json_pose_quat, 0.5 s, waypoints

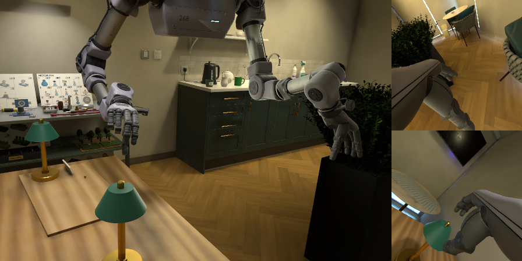R 352 -327 1045, 58 -19 -79, 80 -2 60, 70, tips 15 4 124, 24 89 126, 5 89 126, -11 40 66, -27 38 59. L 534 282 1016, 19 -4 -98, 8 -100 5, 96, tips 15 12 123, 26 -105 124, 5 -106 125, -16 -106 122, -40 -102 103. Base. Camera 1093 -501 1303, -86 43 -27, 43 90 5
{"right": {"position": [0.352, -0.327, 1.045], "rotation": [0.283, 0.697, 0.639, 0.158], "gripper": 0.070, "thumb": [0.015, 0.004, 0.124], "index": [0.024, 0.089, 0.126], "middle": [0.005, 0.089, 0.126], "ring": [-0.011, 0.040, 0.066], "little": [-0.027, 0.038, 0.059]}, "left": {"position": [0.534, 0.282, 1.016], "rotation": [0.023, 0.994, 0.044, 0.093], "gripper": 0.096, "thumb": [0.015, 0.012, 0.123], "index": [0.026, -0.105, 0.124], "middle": [0.005, -0.106, 0.125], "ring": [-0.016, -0.106, 0.122], "little": [-0.040, -0.102, 0.103]}, "base": [0.000, 0.000, 0.000]}

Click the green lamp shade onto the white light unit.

{"done": true}
